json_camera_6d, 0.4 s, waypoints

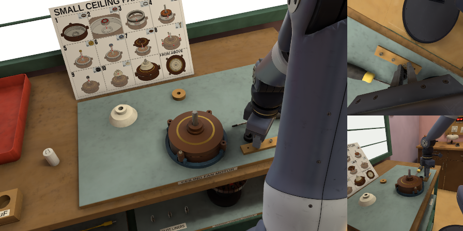R 224 66 772, 8 68 73, -52 66 -55, 12. Base. Camera 674, -8 -68 -73
{"arm": {"position": [0.224, 0.066, 0.772], "rotation": [0.851, 0.335, -0.404, -0.518, 0.657, -0.547], "gripper": 0.012}, "base": [0.000, 0.000, 0.000]}

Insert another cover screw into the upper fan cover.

{"arm": {"position": [0.224, 0.062, 0.768], "rotation": [0.852, 0.334, -0.402, -0.517, 0.659, -0.547], "gripper": 0.000}, "base": [0.000, 0.000, 0.000]}
